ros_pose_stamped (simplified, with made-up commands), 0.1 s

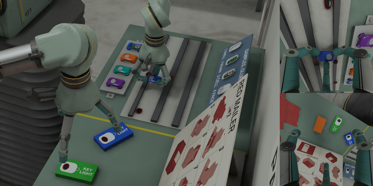R 464 -410 221, 0 0 -100, 0 100 0, 142, tips 0 -82 147, 71 41 147, -71 41 147. L 483 39 29, 1 0 -100, -86 -51 0, 38, tips 0 27 133, 24 -13 133, -24 -14 133. Camera 821 -1009 946, -26 70 -66, 93 36 2
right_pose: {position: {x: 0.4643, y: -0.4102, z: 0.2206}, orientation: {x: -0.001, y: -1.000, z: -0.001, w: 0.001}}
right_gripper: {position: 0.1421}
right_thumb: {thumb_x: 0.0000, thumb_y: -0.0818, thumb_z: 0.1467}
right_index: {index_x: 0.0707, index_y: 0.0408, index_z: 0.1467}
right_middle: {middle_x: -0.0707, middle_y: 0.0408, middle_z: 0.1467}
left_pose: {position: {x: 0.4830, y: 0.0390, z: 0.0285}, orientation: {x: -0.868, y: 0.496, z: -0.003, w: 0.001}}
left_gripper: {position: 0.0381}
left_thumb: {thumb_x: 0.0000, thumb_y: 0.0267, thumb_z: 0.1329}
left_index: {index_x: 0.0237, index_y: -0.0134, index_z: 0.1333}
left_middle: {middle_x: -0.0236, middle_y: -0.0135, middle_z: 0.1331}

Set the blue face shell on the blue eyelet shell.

right_pose: {position: {x: 0.4642, y: -0.4105, z: 0.2205}, orientation: {x: -0.001, y: -1.000, z: -0.001, w: 0.002}}
left_pose: {position: {x: 0.4418, y: 0.0924, z: 0.0294}, orientation: {x: -0.872, y: 0.489, z: 0.001, w: -0.001}}
left_gripper: {position: 0.0234}
left_thumb: {thumb_x: 0.0000, thumb_y: 0.0222, thumb_z: 0.1302}
left_index: {index_x: 0.0167, index_y: -0.0098, index_z: 0.1295}
left_middle: {middle_x: -0.0165, middle_y: -0.0098, middle_z: 0.1290}
